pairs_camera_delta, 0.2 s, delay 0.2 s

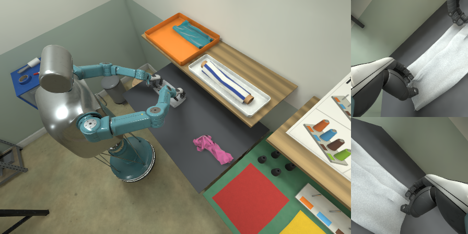R 29 -146 1288, 13 49 86, 74 -62 24, 25, tips 15 27 124, 21 67 125, 4 67 125. L -143 -265 1385, 13 49 86, -74 62 -25, 25, tips 15 -27 124, 21 -67 125, 5 -67 125. Base. Camera 1073, -13 -49 -86

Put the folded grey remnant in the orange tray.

R: position x=+1 y=-1 z=-2 grip=-1 thumb thumb_x=+0 thumb_y=+0 thumb_z=+0 index index_x=+0 index_y=+1 index_z=+0 middle middle_x=+0 middle_y=+0 middle_z=+0 | L: position x=+1 y=-1 z=-1 grip=-1 thumb thumb_x=+0 thumb_y=+0 thumb_z=+0 index index_x=+0 index_y=+1 index_z=+0 middle middle_x=+0 middle_y=+0 middle_z=+0 | base forward=+0 left=+0 turn_left=+0.0
